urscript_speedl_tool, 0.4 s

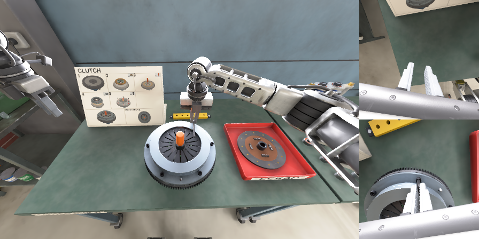R 59 357 355, 0 100 0, 100 0 -4, 5. L -419 261 299, 0 100 0, 94 -1 -35, 24. Base. Head 0 45. Camera 494, 0 71 71, 100 0 0

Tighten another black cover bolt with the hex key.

speedl(in_tool([0.001, -0.004, -0.018, -0.01, 0.00, 0.54]), a=5) # right
rq_move(254) # right
speedl(in_tool([0.000, 0.000, 0.000, 0.00, 0.00, 0.00]), a=5) # left
rq_move(200) # left
set_base([0.000, 0.000, 0.000])
set_head([0.00, 0.00])
